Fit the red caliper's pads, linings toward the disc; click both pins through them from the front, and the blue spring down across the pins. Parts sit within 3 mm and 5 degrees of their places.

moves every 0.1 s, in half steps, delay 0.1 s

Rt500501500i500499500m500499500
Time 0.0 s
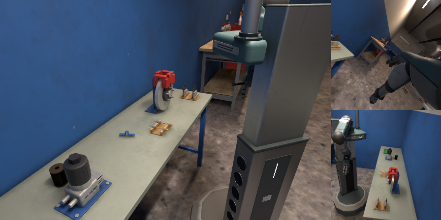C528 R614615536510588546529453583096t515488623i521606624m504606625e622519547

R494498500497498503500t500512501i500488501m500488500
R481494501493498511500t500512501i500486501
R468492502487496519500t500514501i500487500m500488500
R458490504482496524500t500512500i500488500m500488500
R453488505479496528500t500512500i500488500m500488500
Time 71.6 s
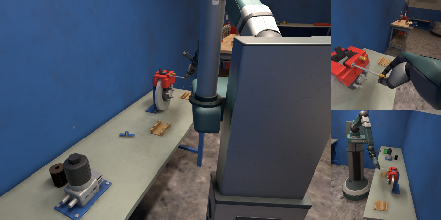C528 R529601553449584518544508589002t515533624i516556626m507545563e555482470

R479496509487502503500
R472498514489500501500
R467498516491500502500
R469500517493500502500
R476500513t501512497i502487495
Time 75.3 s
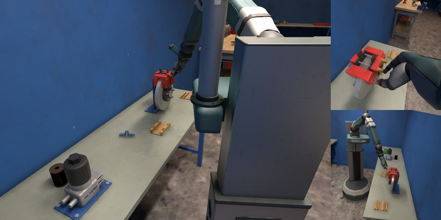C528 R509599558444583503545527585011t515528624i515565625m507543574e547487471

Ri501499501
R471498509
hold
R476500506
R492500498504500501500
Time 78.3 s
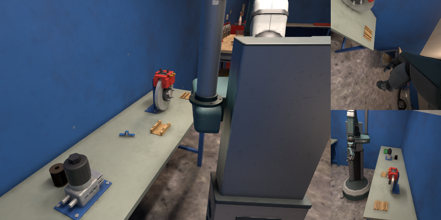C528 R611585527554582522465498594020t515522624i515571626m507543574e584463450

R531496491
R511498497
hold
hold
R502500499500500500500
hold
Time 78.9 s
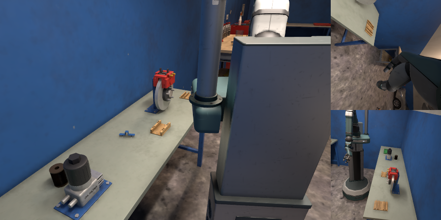C528 R615584526557579522464500593020t515522624i515571626m507543574e585462449

R500500500 B499500502
B497500508
B495500517
B492500525
R498500500 B490500533
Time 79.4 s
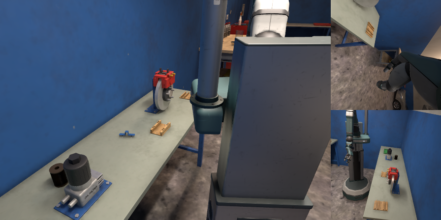C528 R609584526556579524461500592020t515522624i515571626m507543574e582462448

B487500540
B485499547
B483499554
B482499559
R498500500 B480499565
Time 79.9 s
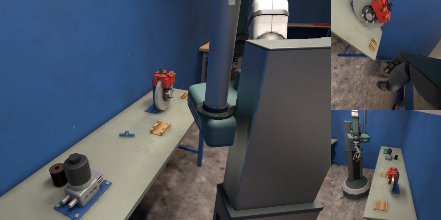C528 R582584523551579534444500583020t515522624i515571626m507543574e569462441

B479499570
B478499574
B477498577
B476498579
B477498578
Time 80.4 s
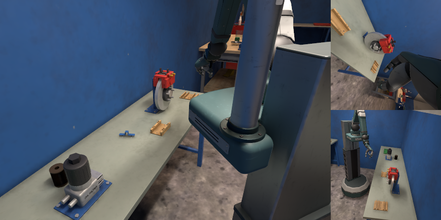C528 R543584509539579547423500564020t515522624i515571626m507543574e554462426

B477498577
B477498577
B478498573
B479498569
B480498566
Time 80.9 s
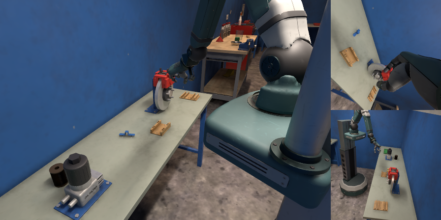C528 R509584483523579556408500538020t515522624i515571626m507543574e544462408

B482499560
B484499554
B486499549
B489499541
R500500500 B491499533
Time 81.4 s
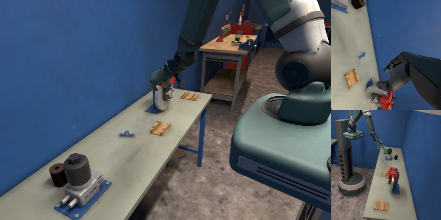C528 R490584459511579560402500517020t515522624i515571626m507543574e541462394

R500500502 B493499526
B495499518
R501500502 B498499509
B504499509
B512499519
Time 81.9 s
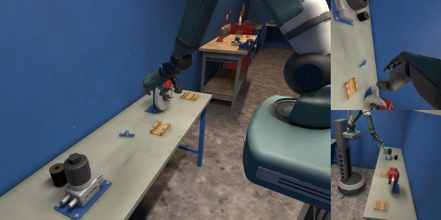C528 R486584451507579561401500511020t515522624i515571626m507543574e540462390

R496502501 B521500537
R494502499 B530501554
B538502567
B543503575
R498500500 B547504581
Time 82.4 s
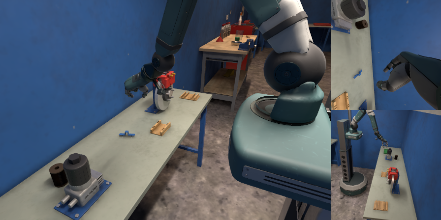C528 R459584443498579561400500497020t515522624i515571626m507543574e518462389

B550505583
R499500498 B550505582
B548505577
B544505570
B538504560
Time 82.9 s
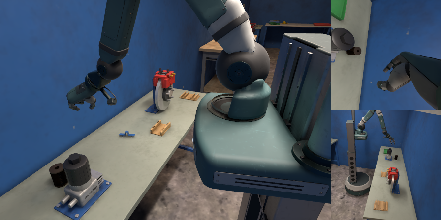C528 R413584414481580558405500469020t515522624i515571626m507543574e486462379

B531503547
R502498500 B523503533
R503498503 B514502519
hold
R503500503
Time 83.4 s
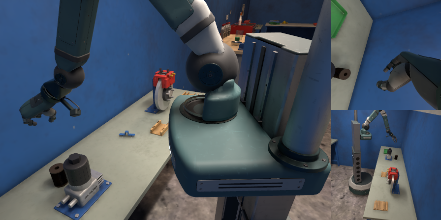C528 R394584395474579555410500456020t515522624i515571626m507543574e474462373

hold
hold
R499500498
hold
hold
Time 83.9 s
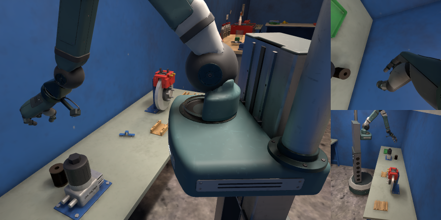C528 R395584396474579555410500457020t515522624i515571626m507543574e474462373

hold
hold
R510508519500504500500 B500500500
R521516540500510500500
R530526561500514500500
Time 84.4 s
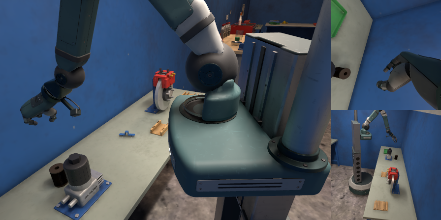C528 R396585399475579556409500459020t515522624i515571626m507543574e473463375

R536532577500518500500
R541536584500520500500
R542538589500522500500
R544538589500522500500
R544538589502522500500
